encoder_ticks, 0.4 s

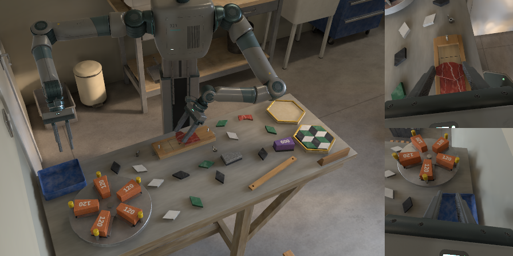R joints 62 92 -79 105 -99 33 8, 579 -597 1062, 63 11 -77, 17 -99 0, 36. L joints 50 28 -86 124 -141 63 23, 432 -75 923, 18 -56 -81, -95 -31 0, 75. Torso joints 850. Base. Camera 1793 -266 2235, -72 13 -68, 17 99 1
2754,3089,1149,3242,920,2429,2134,36,2614,2362,1074,3461,442,2770,2309,75,850,0,0,2048

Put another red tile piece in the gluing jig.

2754,3089,1149,3242,920,2429,2133,36,2602,2347,1067,3436,430,2755,2294,65,850,0,0,2048
